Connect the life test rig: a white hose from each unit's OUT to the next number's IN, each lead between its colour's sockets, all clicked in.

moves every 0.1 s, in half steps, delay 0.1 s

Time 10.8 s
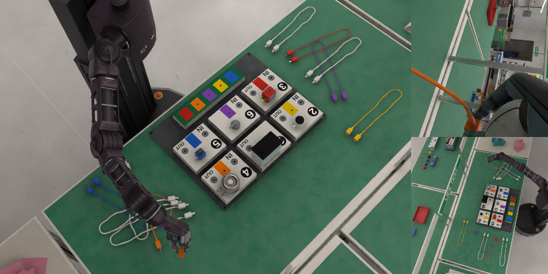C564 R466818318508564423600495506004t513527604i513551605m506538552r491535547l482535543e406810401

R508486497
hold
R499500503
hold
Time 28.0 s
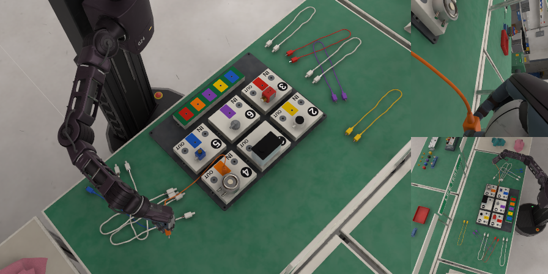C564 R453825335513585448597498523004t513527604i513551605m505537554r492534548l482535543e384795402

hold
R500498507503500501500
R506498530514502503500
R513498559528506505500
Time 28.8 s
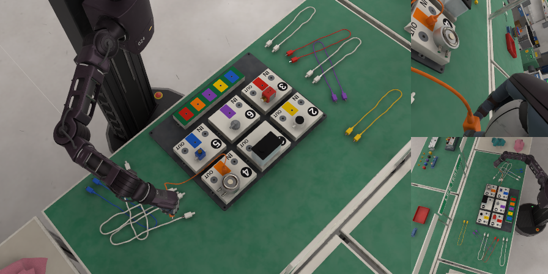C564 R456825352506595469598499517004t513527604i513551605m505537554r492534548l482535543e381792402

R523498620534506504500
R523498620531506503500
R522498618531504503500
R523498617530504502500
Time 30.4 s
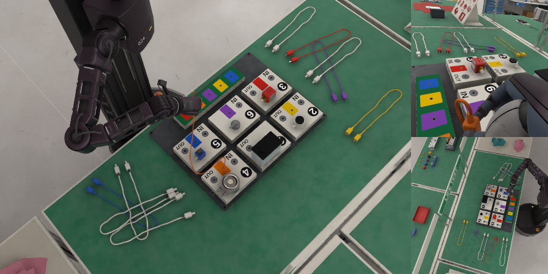C564 R472833454501582557600500499004t513527604i513551605m505537554r492534548l482535543e387809405

R507588550523506499500
R505574533516504499500
R502542518509502499500
hold
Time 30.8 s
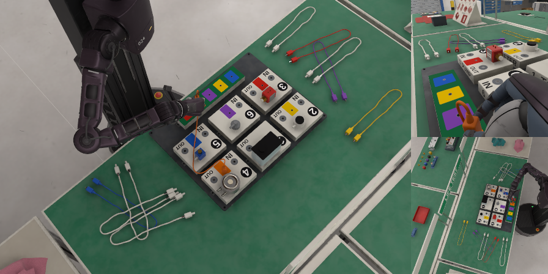C564 R473850463503573569600500496004t513527604i513551605m505537554r492534548l482535543e386819410

R501502502
hold
hold
R498504501512500497500
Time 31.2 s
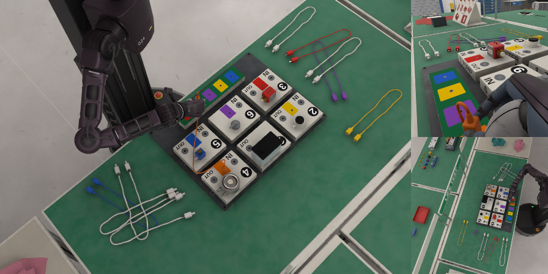C564 R474851464503572569600500496004t513527604i513551605m505537554r492534548l482535543e386819410

R497508499522500493500
R498512497516500494500
R500514500506500498500
R501512502
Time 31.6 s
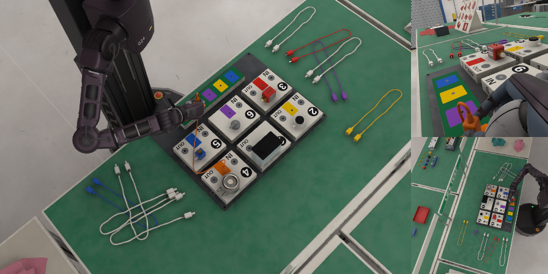C564 R473853463505565576600497496004t513527604i513551605m505537554r492534548l482535543e384820411

R499510503
R499508503
R499508503
hold
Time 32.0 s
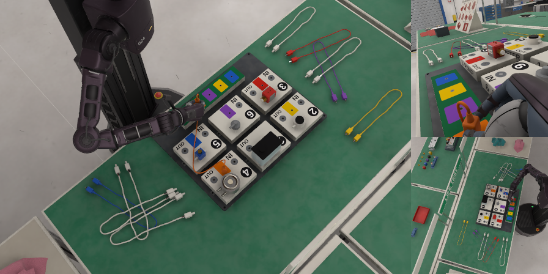C564 R473854463506564577600497496004t514527604i513551605m505537554r492534548l482535543e384821412

hold
hold
Rt500517494i503482493m500501499r500501500
R499506503t500519493i503480491l500500499
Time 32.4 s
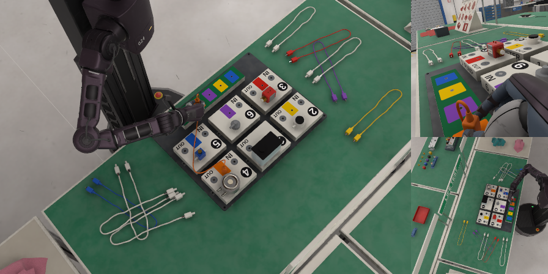C564 R473855463506564577600497495004t514528604i514551605m505537553r492534548l482535543e384821412

R499512503r500501499
R499516503
R502518503t501519493r499501499
R502520503t504519493
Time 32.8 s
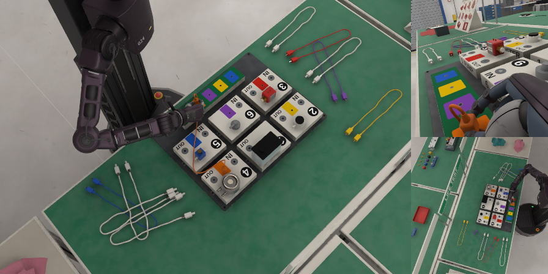C564 R473856463506564577600497495003t512527604i521549605m505538553r492535547l482535542e384821412

R502522503
R502524503
R502522503
hold
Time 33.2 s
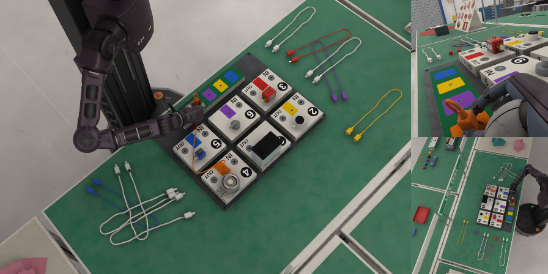C564 R473858463506564577600496495003t515527604i521549605m505538553r491536547l482535542e384822413

hold
R501502502t500518493i495483493
R501490502500500500500t500517494i495485494
R501484502t500515495i496485494
R498484501i501485494
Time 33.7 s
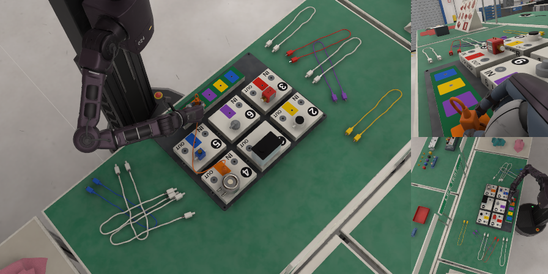C564 R473857463506564577600496495004t513528604i515551605m505538553r491536547l481535542e384822413

R498486501t502514496i502485495
Rt502514496
Rt502513496i502486495
hold
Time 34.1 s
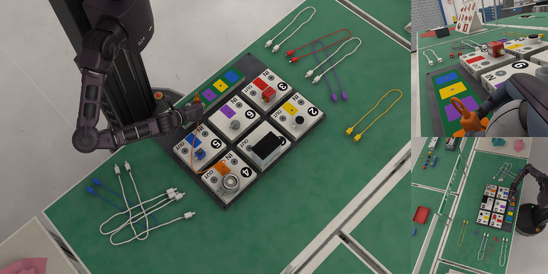C564 R472855463506564577600496495004t512527604i513550605m505538553r491536547l481535542e383821412

hold
R501500502
Ri502487496
hold
hold
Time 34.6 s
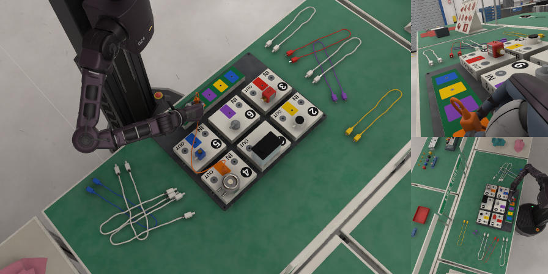C564 R473855463506564577600496495004t511527604i513551605m505538553r491536547l481535542e383821412

hold
hold
R501496502
R501496502500502500500
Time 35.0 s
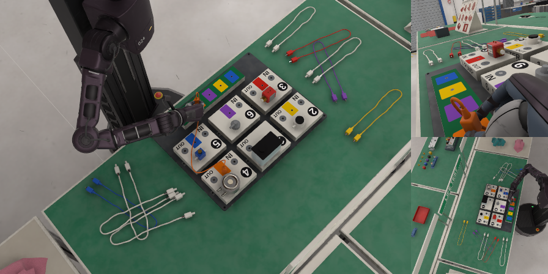C564 R473855463506564577600496495004t511527604i513551606m505538552r491536547l481535542e383821412

R504498502498514501500
R505500504498528501500
R506498506500534500500
R506498506502534499500
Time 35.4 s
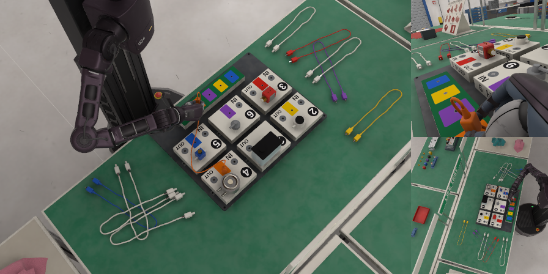C564 R474854463518564575598497479004t511527604i513551606m505538552r491536547l481535542e380821413

R506498506500534500500
R508500504500536500500
R509500503499536498500
R509500503499536498500
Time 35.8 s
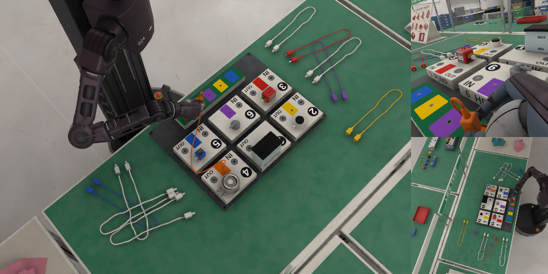C564 R476854464537564568589496455004t511527604i513551606m505538552r491536547l481535542e375833425

R508500504500536500500
R508500504500536500500
R509500503498536501500
R509500503498534501500
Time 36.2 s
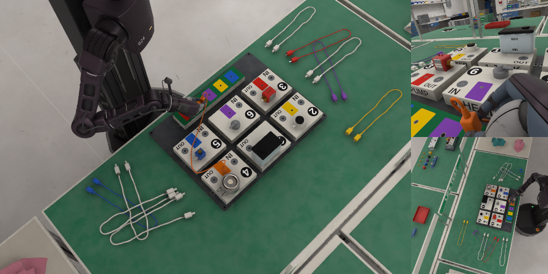C564 R478854464552563558576496435004t511527604i513551606m505538552r491536547l481535542e373842438

R505500504500522500500
hold
R490498499
R478496500
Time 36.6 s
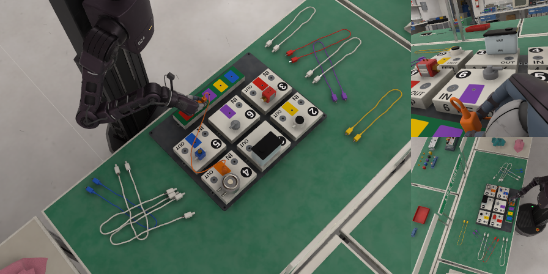C564 R478854464559564550567496426004t511527604i513551606m505538552r491536547l481535542e373849450

R471494500e468482488
R474496501e471480489
R487498502
R497500502
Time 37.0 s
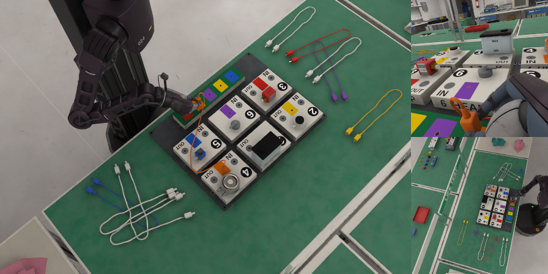C564 R473853463559564550567496426004t511527604i513551606m505538552r491536547l481535542e367845449

hold
hold
R505504504499500503500
R507506507498500508500
R507506507
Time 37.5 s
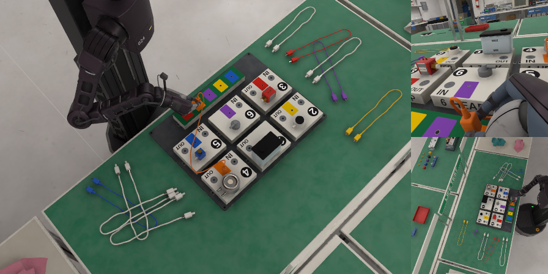C564 R473853464558564550567497426004t511527604i513551606m505538552r491536547l481535542e367845449

R503506505
R501508502
R500508500
R501506502
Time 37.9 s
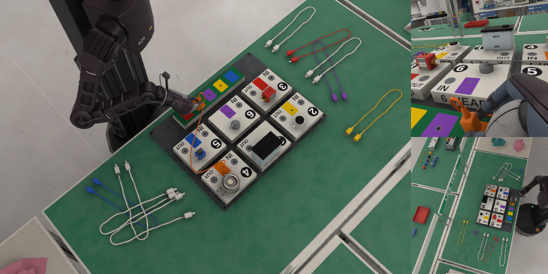C564 R473855464556566550567498426004t511527604i513551606m505538552r491536547l481535542e368846449

R501506502
R500506500
R497504499
R497502499
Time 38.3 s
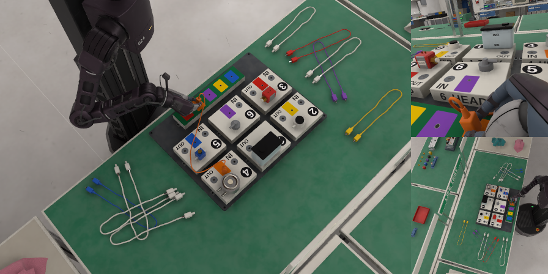C564 R473856464556566550567498426004t512527604i513551606m505538552r491536547l481535542e368846450

R499502498
R500504500
R498508501
hold
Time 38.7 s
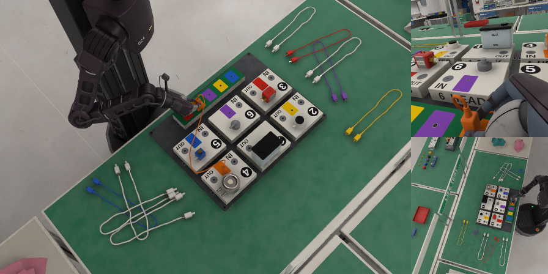C564 R473856464556566550567498426004t513527604i513551606m505538552r491536547l481535542e367846449

hold
hold
Rt500519494i504480492
Rt500521492i504478490
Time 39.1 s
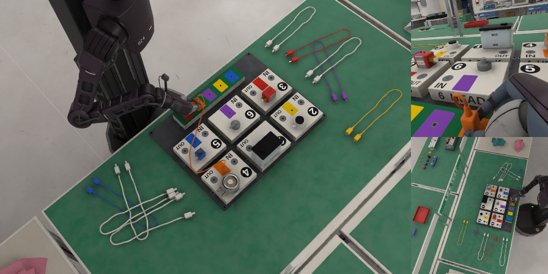C564 R472856464557566550567498426004t513527604i513551606m505538552r491536547l481535542e367845449

R499512503
R499518503
R499522503
R499522503
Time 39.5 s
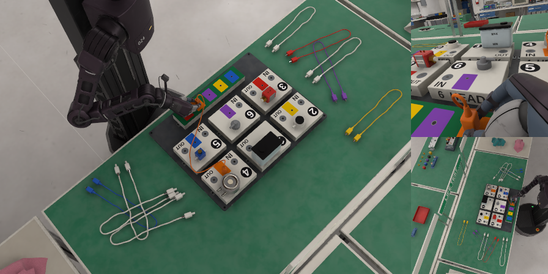C564 R472857464557565550567498426004t513528604i515550606m505538553r491536547l481535542e366845450

R499526503
R499528503
R501528504t499520492
R502526503
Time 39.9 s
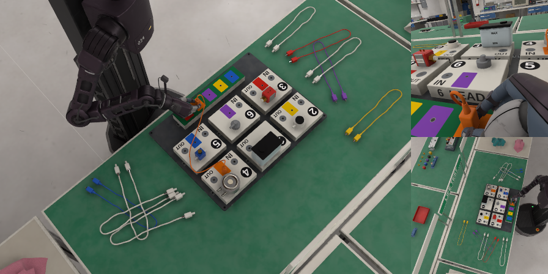C564 R472859464558565549567496426003t516529604i515551606m505538553r491536547l482535542e365845451

hold
hold
R502512503t499510497i500488496
R501500502t499500500i500500501
R501500502t500498500i500502500
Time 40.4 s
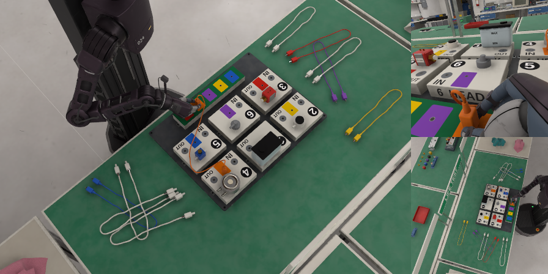C564 R472858464557566549567497426004t517529604i515552606m505538553r491536547l482535542e366845450

R501496502t500496500i501503500
R503478505
R505472504
Rt499499500i499501499m500499503r500499502l501499502
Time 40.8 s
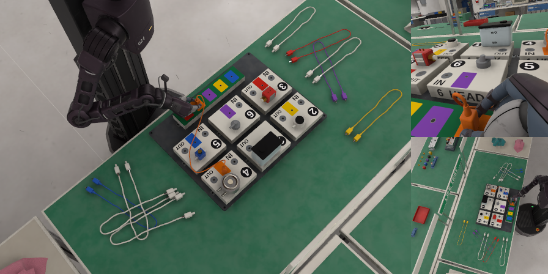C564 R472855464556566550567498426009t517525604i515555606m505538553r491536547l481535542e367846450

Rt498499500i498501499m500499506r500499503
Rt497499500m500498506r501497504l501498505
Rt497499500i498500500m500499506r500499505l500499503
Rt498499500m500500504
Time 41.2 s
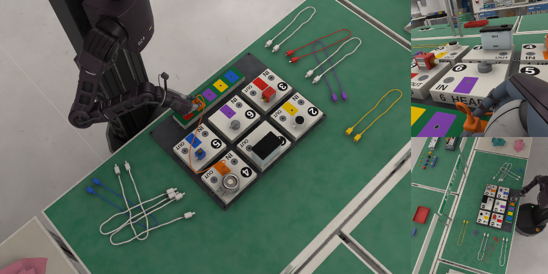C564 R472855464556566550567498426009t514524604i514556605m505536558r492534550l482533546e367846449

Rm500500502r500500502l500500501
Rm500500502r500500502l500500501
R503502501m500500501
Rr500500502l500500501
Rl501500501
Rl501500501
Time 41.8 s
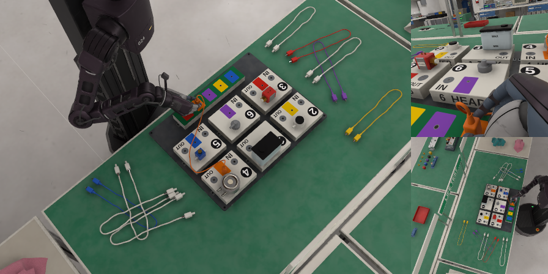C564 R472855464556566550567498426010t513523604i513556605m505536562r492534555l482533548e367846449

Rl500500501
R503498501t499504500i500495500l500500502
R503496501
Rt500504500i501494500
Rt501500500
Rt502518493i503481492m500500499r500500499l500500499
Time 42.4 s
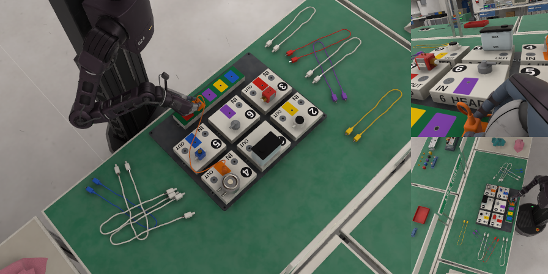C564 R472854464556566550567498426006t512526604i513552606m505536562r492534555l482533550e368846449

Rt505535482i507466479m500500498r500500498l501500498
Rt508545469i511459466m500500497
Rt505537478i508465476m500500498r500500498
Rt502515494i503485494m500500501r500500501l500500501
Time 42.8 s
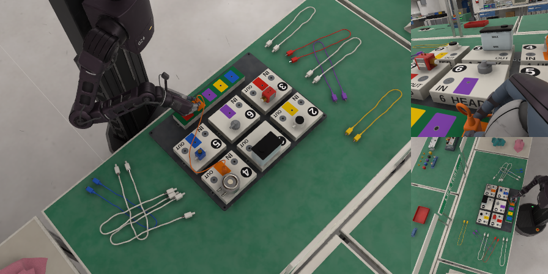C564 R472854464556566550567498426002t513528604i513550605m506536560r492533554l482533549e368846449

Rt500497500i500500501
Rt500495500i499502500
Ri499502500
hold
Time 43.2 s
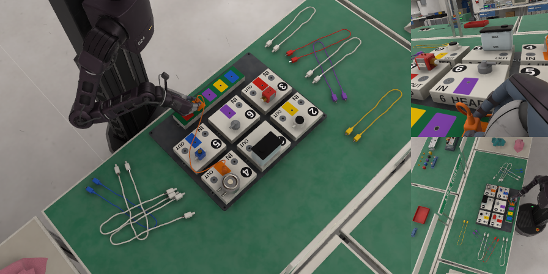C564 R472854464556566550567498426006t513525604i513552606m506536561r492533555l482533550e368846449

hold
Rt500501501i500502500
Rt500500501i499503500m500500501
Rr500500501
hold
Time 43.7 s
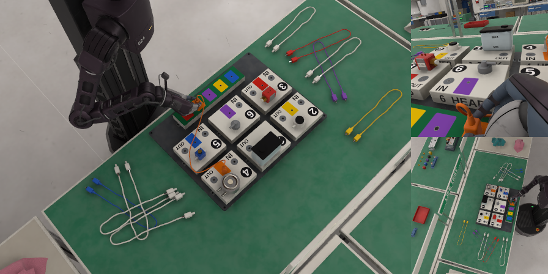C564 R472854464556566550567498426008t513524604i513554605m506536561r492533555l482533550e368846449

Rt500499500
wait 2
R503498501t500505500i501494500
hold
Ri501494500
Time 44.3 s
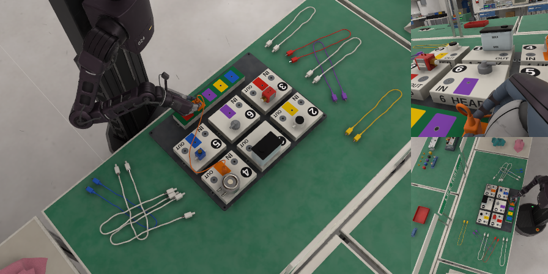C564 R473854464556566550567498426006t512525605i513552606m506536562r492533556l482533550e368846449

Rt501508498i501491497
Rt503526488i505473486m500500498r500500498l500500499
Rt506541475i509461472m500500497l500500498
Rt505536480i508466478m500500498
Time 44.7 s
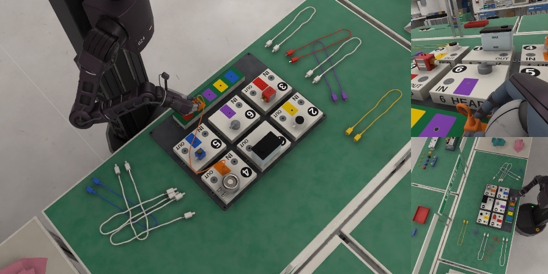C564 R473854464556566550567498426003t513527604i513549605m506536561r492533554l482533549e368846449

Rt501513496i502487495m500500501r500500501l501500500
Rt500497501i500502501l500500501
Rt500495500i499504500
Rt500495500i499505500m500500501r500500501l500500501
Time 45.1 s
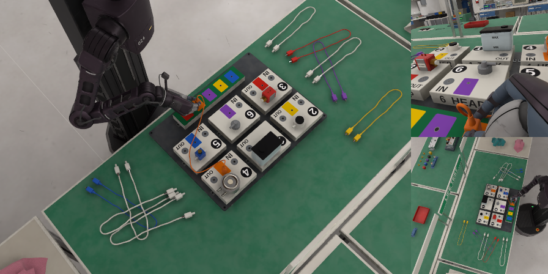C564 R473854464556566550567498426007t512525605i513552606m506536561r492533555l482533549e368846449

hold
Rt500499500i500503500
hold
Rt500501500
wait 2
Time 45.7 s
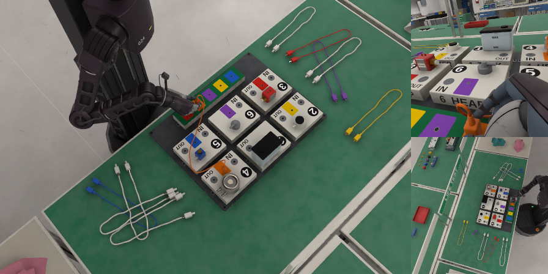C564 R473854464556566550567498426011t512523604i513556605m506536562r492533555l482533550e368846449

R503498501
hold
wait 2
R503500501502498499500t500505500i500495500
hold
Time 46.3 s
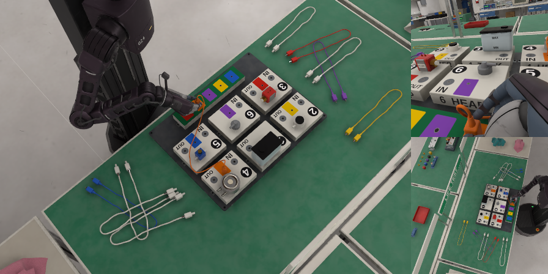C564 R473854464556566550568498427009t512524604i513555605m506536562r492533555l482533550e368846448

R503500501500500500500t500505500i500495500
Rt500501500
Rt502519493i503481492m500500499r500501499l500500499
R501500502t505535481i508466479m500500497r500500498l500500498
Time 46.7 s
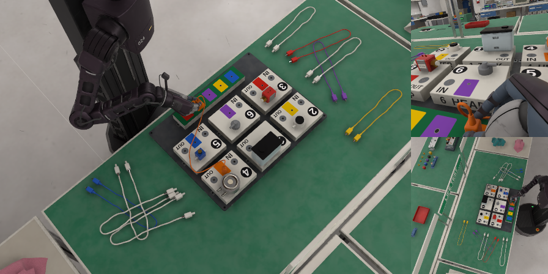C564 R473854464556566550568498427004t513527605i513551606m506536562r492533555l482533550e368846448

Rt508545468i511459466r500500497
R501500502i510460468m500500497l501500498
Ri510459467m500500497r500500498l501501498e496484501
R503500501t506540471i511457466r500500498e492474503
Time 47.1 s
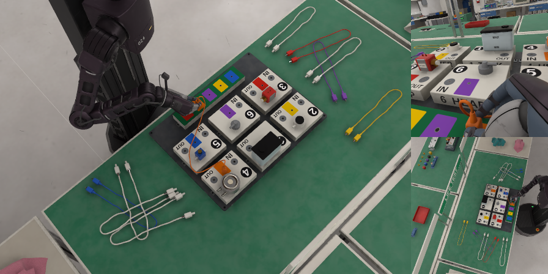C564 R473854464556566551568499427000t514532603i513554605m506537558r492533552l482533547e368845449

Rt506538473i512454464m500500497r500500498l500500498e490466507
Rt504532478i513450462r500500498l500500498e491466511
Rt503529480i513448461m500500497r500500498e491462511
Re492462510
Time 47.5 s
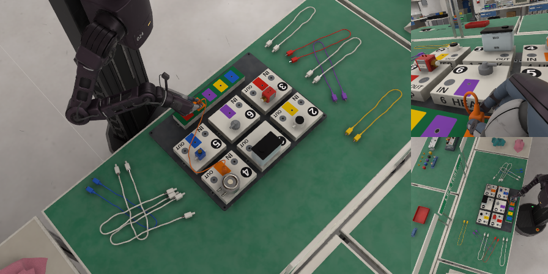C564 R473854464556565551568498427000t516538600i512559606m506537556r492533550l482534545e367839450

Rt502528481r500501498l500501498e492464510
R501500502m500501499e494468509
Re497474507
hold
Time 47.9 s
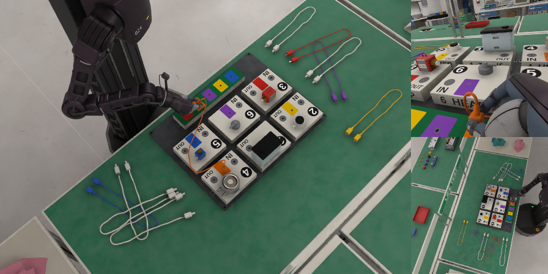C564 R473854464556565550568498427000t515538601i512559605m506537553r492534548l482534543e365832452

Rt501529480i513448460r499501499l500501500
hold
hold
R501496502
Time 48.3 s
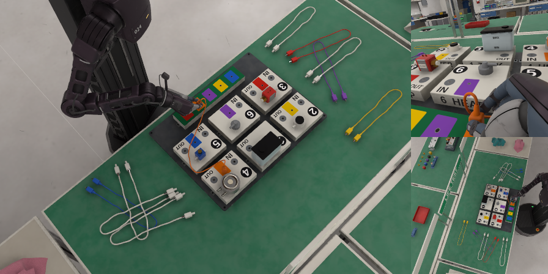C564 R473854464556565550568498427000t515538601i512559605m506538553r491535547l482535543e365830452

R501494502t499523486i510453471m500500499r500501499
R503492501t498516493i508458479l500500499
R503490501t498509497i507464485
Rt500508497i505469488
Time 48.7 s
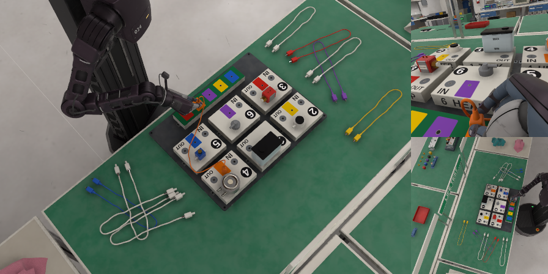C564 R473852464556566550568498427001t509533603i513554605m506538552r491536547l482536543e365830452

Rt506517494i503479491
Rt511520494i502488495
Rt512519495i501491496
Rt512518495i500491496l500500501
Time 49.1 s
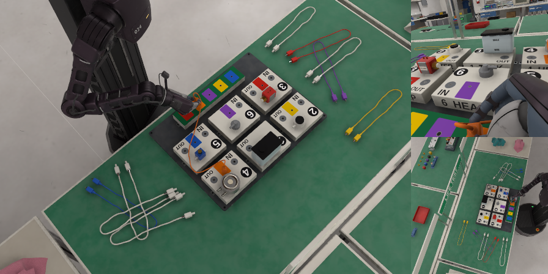C564 R473852464556565550568498427004t505525604i515545604m506538552r491536547l481535542e365830452

Rt509517495i500490496
Rt506516495i501489496
Rt503515496
Rt501514496
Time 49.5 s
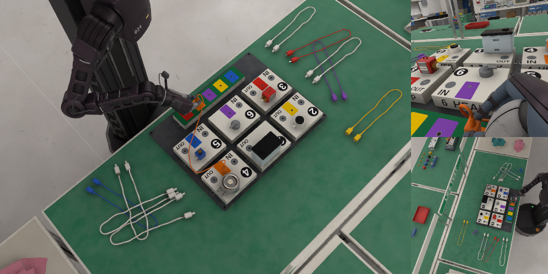C564 R473852464556565550568498427005t513526605i513549605m506538552r491536547l481536543e365830452

hold
R501500502493500507500
R501498502484500516500i502488496
R502500503485500513500
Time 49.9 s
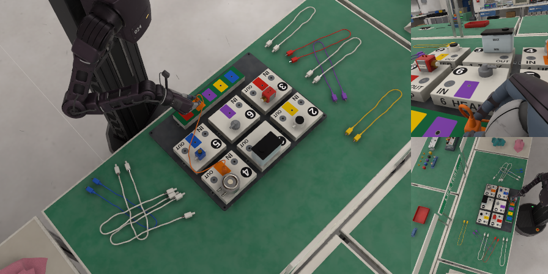C564 R473852464554569548568498427005t512526605i513549605m506538552r491536547l481536543e366831452

R501506502
R501508502
R501508502
R501508502
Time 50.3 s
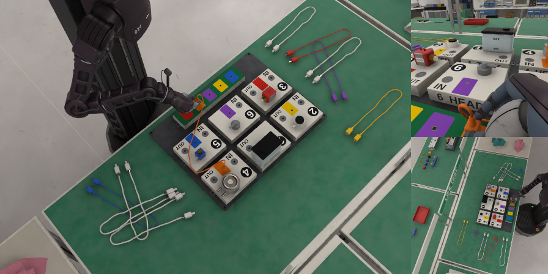C564 R473853464551573544568497427005t512526605i513550605m506538552r491536547l481536543e368832453

R501510502
R501510502
R501508502499500503500
hold
